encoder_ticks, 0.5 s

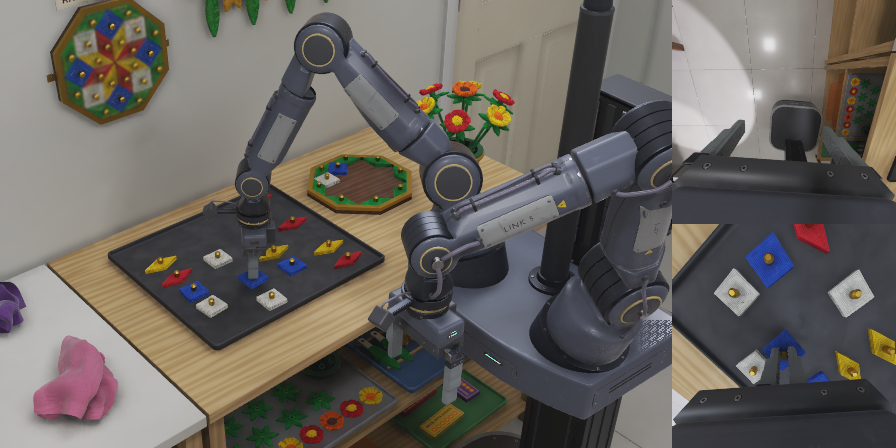R joints 36 33 -14 108 -12 23 -8, 335 -486 50, 5 -2 -100, -48 -88 0, 11. L joints -16 20 3 102 -22 66 29, 423 140 280, 0 0 -100, 0 -100 0, 110. Torso joints 531. Base. Camera 1109 868 1189, -49 -67 -55, -81 59 0
2454,2418,1887,3271,1909,2315,1959,11,1866,2278,2079,3211,1799,2798,2380,110,531,0,0,2048

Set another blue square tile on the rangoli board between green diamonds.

2614,2305,1896,3290,1978,2372,1857,7,1866,2278,2079,3211,1799,2798,2379,110,531,0,0,2048
